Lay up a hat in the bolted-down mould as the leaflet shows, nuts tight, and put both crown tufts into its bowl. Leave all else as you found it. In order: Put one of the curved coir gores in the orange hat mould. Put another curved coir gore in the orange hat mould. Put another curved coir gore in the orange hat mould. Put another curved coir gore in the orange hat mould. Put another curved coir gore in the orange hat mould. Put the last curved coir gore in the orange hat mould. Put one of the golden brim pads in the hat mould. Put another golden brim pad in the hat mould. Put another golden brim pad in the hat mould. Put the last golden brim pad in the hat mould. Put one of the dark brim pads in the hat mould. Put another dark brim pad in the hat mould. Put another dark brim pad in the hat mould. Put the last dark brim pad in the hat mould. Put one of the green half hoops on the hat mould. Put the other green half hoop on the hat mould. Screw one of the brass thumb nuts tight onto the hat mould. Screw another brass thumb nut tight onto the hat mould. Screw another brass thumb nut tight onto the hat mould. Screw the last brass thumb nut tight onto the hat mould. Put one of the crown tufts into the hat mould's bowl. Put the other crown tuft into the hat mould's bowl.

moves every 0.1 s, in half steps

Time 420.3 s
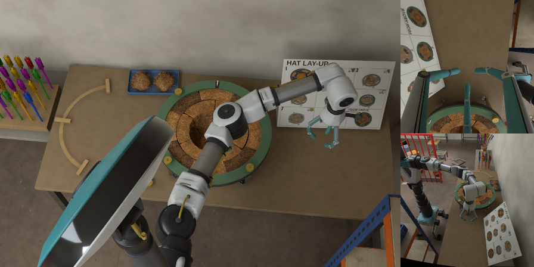C562 R599890448499600499437499422044t500472700i525514700m476514700e513837434

hold
hold
hold
hold
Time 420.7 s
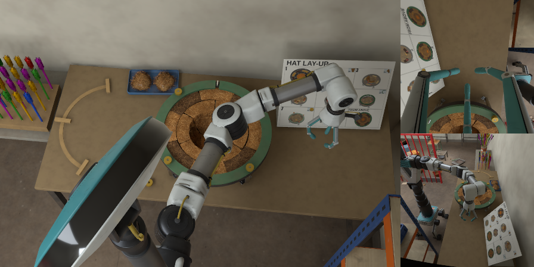C562 R599890448499600499437499422044t500472700i525514700m476514700e513837433

hold
R480498496500494500500
R461498493500486500500
R429498490500476500500
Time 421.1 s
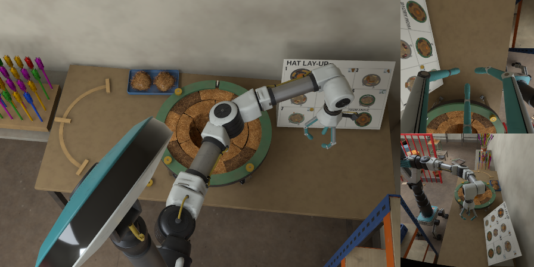C562 R595890447499600499441499419044t500472700i525514700m476514700e510836435

R405496486500466500500
R376498480500456500500
R356498478500448500500
R343498475498442500500
